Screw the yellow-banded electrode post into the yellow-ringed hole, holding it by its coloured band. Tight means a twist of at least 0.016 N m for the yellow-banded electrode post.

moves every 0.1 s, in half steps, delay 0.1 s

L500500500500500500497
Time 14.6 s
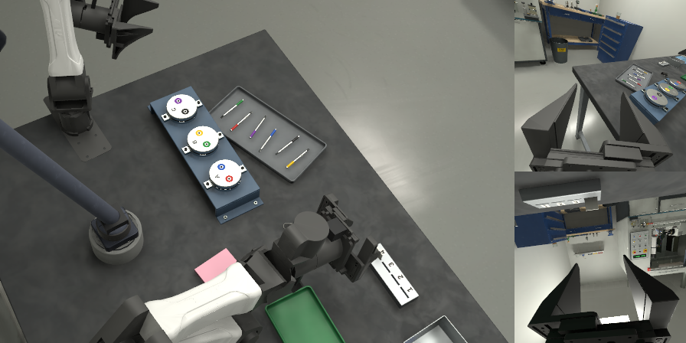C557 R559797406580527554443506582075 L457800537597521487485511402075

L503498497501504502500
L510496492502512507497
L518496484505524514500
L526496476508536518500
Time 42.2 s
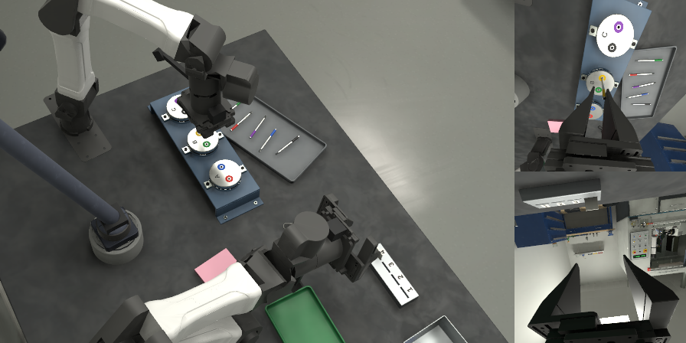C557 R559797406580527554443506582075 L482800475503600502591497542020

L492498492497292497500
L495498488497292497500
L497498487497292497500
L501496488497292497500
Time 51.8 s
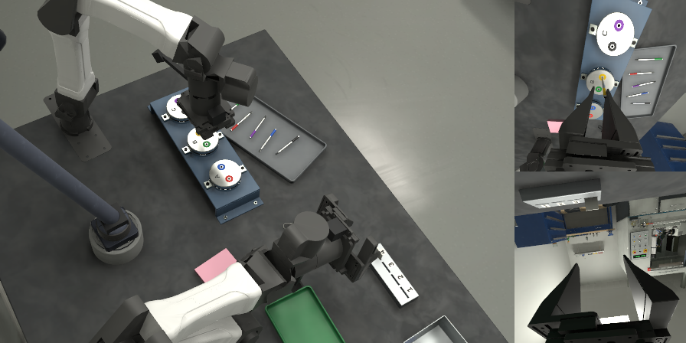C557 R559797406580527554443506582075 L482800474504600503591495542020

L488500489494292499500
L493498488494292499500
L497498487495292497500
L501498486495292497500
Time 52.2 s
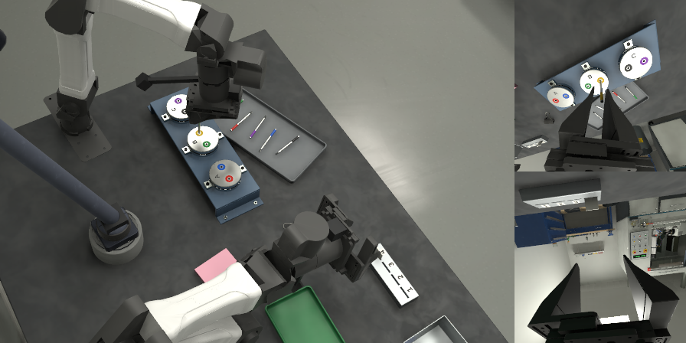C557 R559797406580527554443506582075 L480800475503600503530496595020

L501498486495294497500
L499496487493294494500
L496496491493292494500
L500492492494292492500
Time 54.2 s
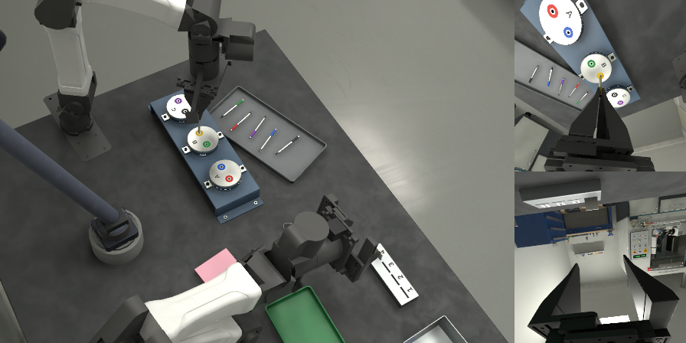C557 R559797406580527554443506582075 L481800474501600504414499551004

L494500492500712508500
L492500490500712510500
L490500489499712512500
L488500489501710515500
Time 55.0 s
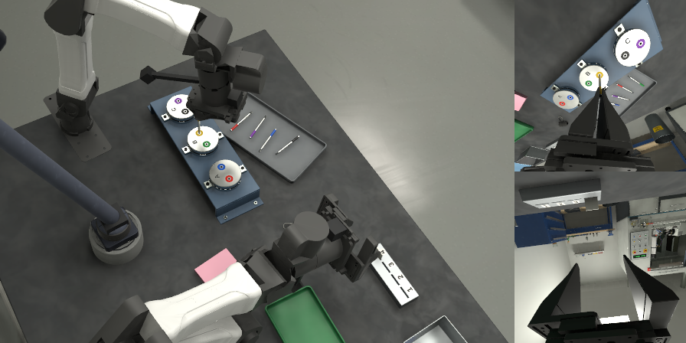C557 R559797406580527554443506582075 L483800475507600504551493586004

L477502492504708517500
L477502494506708516500
L476502496508706516500
L476502496508700516500
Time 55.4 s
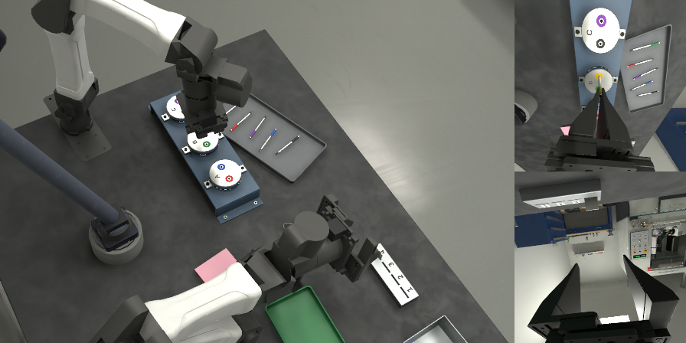C557 R559797406580527554443506582075 L483800474507600502599492510004

L476502498509660514500
L475502500507608514516
L477502501505528512500
L482502500500452508500
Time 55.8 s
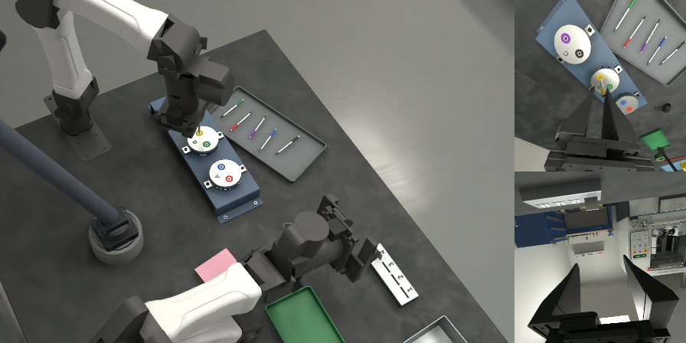C557 R559797406580527554443506582075 L482800473505600502584497446020

L486502499499390504500
L488502497497346503500
L488502497496318501500
L486502499496304499500
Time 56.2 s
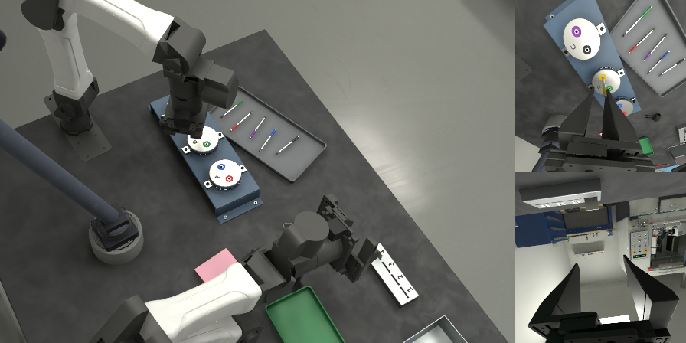C557 R559797406580527554443506582075 L482800473503600502597497475020

L486500499495298497500
L485500501494292499500
L484500498494290499500
L484500496494290501500
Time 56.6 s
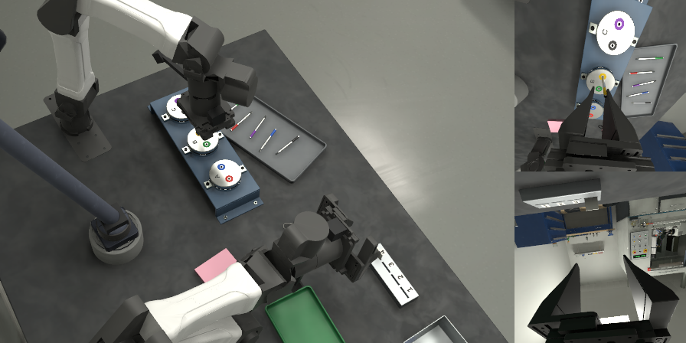C557 R559797406580527554443506582075 L482800474504600502586495551020

L488498491494290501500
L493498488494292499500
L497496485494292499500
L501496486495292497500
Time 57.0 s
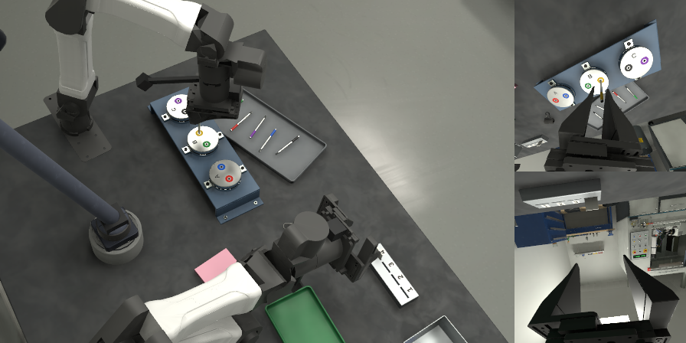C557 R559797406580527554443506582075 L480800475503600503519497598020

L503496486495292497500
L501496488495292497500
L497496489493292494500
L498494491493292494500
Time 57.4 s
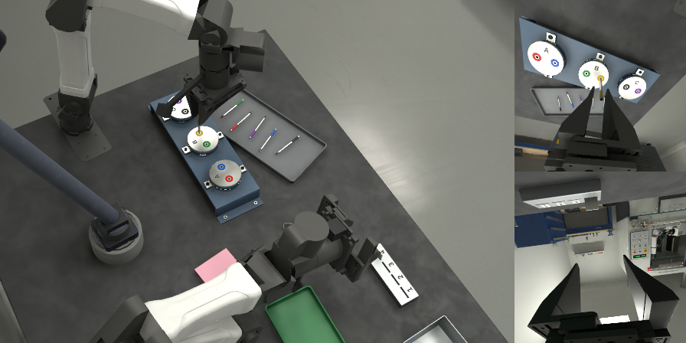C557 R559797406580527554443506582075 L481801474501600503441498581020

L500494492494292492500
L505494495493300494500
L507496496495336495500
L508498500
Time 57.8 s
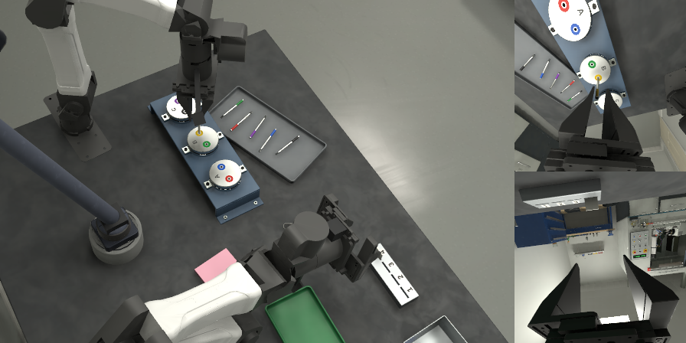C557 R559797406580527554443506582075 L480800473502600503401502513020

hold
hold
hold
L494500499498486501500
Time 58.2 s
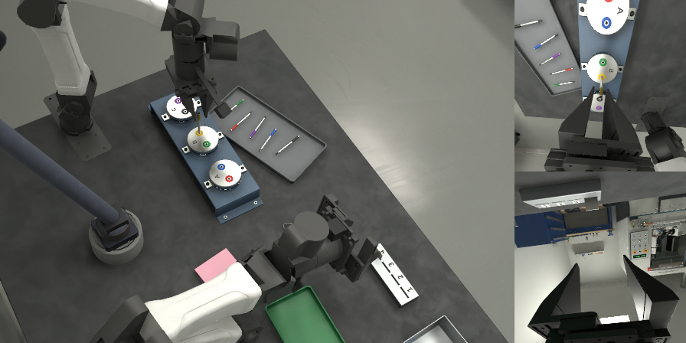C557 R559797406580527554443506582075 L482800473502600503403503476020

L492500498498498501480
L492500498500540502500
L493500496499588504500
L499500498501634502500
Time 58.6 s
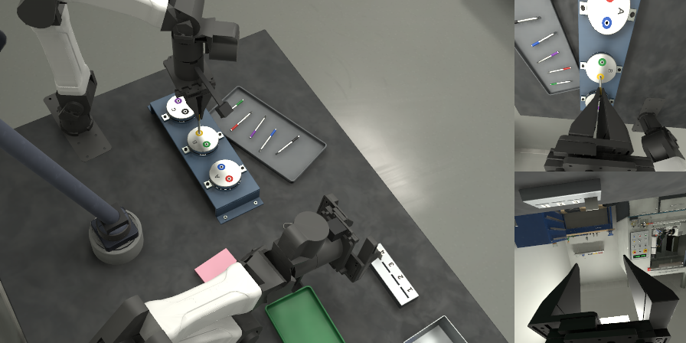C557 R559797406580527554443506582075 L481800473501600503403502476004

L499500498501668504500
L499500498503690505500
L499498498501700504500
L499500496501708504500
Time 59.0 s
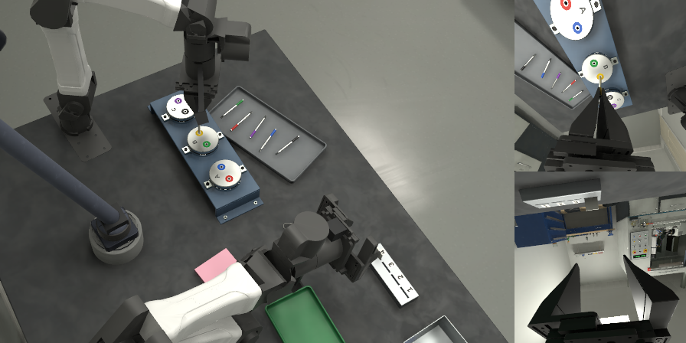C557 R559797406580527554443506582075 L481800474501600504406500533004

L498500493501712504500
L498500491501712506500
L496500491500712508500
L495500488499710512500
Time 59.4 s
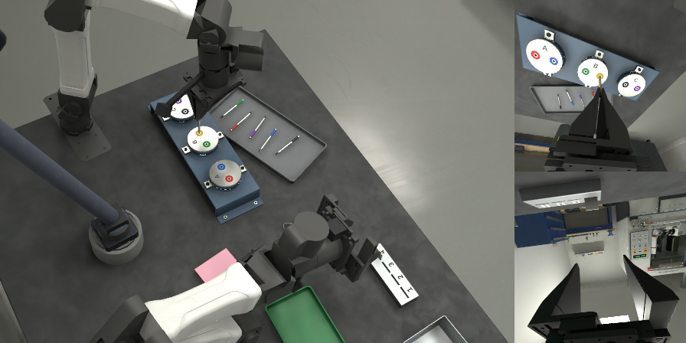C557 R559797406580527554443506582075 L481800475503600506460496592004

L493502488499710512500
L493502488501710515500
L491502487502708517500
L489502487502708517500
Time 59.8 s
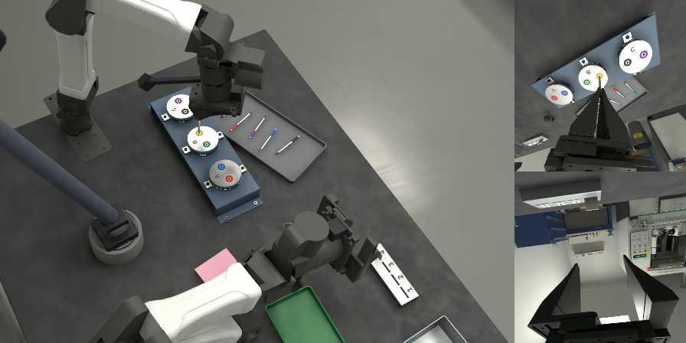C557 R559797406580527554443506582075 L482800475506600505532493595004

L484504488504708517500
L482504489503708515500
L482504489503708515500
L482504491504708515500
